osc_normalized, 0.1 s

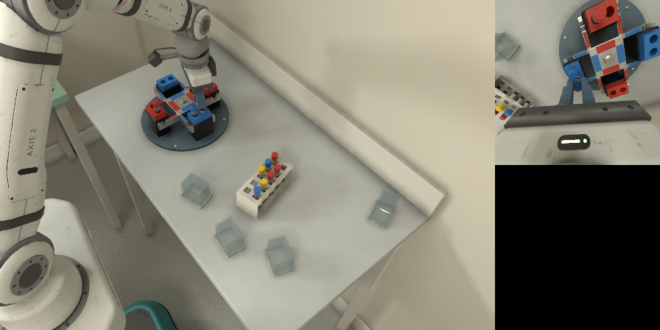R 531 268 121, 0 1 -100, 20 98 1, 14. Base. Camera 230 -432 818, 33 52 -79, 85 -53 1

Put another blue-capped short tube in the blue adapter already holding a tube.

[-0.002, -0.002, -0.009, 0.000, 0.000, 0.000, 0.54, 0.000, 0.000, 0.000]
